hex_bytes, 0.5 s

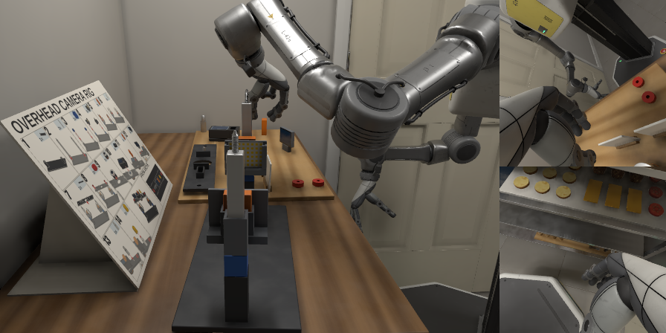R 426 621 1201, 52 78 -35, -81 58 9, 104, tips 9 -10 133, 25 112 135, 7 113 135, -11 113 131. L 34 200 962, -21 91 36, -91 -5 -41, 29, tips 15 -28 134, 26 -74 135, 7 -74 135, -11 -43 72. Base. Camera 1177, 0 33 94, 100 0 0

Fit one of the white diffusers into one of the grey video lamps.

8008008008008008000008008008008008008008008008008008008007C17329D09AC729B76B67800800800800800800800800800800800800800800800
